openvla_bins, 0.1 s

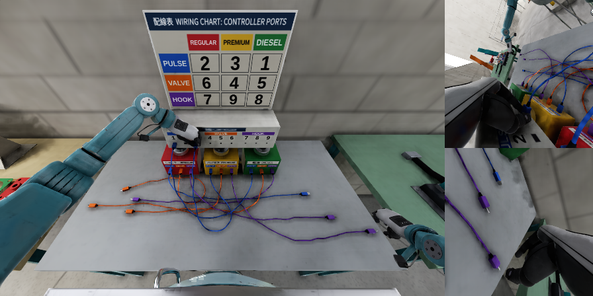R 592 292 549, 42 61 67, -8 -72 69, 15, tips 15 26 124, 15 69 125, 7 43 74. L -110 -18 601, 15 40 90, -96 -17 23, 0, tips 21 -37 123, 16 -59 126, 7 -45 63. Base. Head 0 46. Camera 663, 0 -70 -72

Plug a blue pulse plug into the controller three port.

128 128 128 128 128 128 41 128 128 128 128 128 128 128 128 128 128 128 128 128 128 128 0 128 128 128 128 128 128 128 128 128 128 128 128 128 128
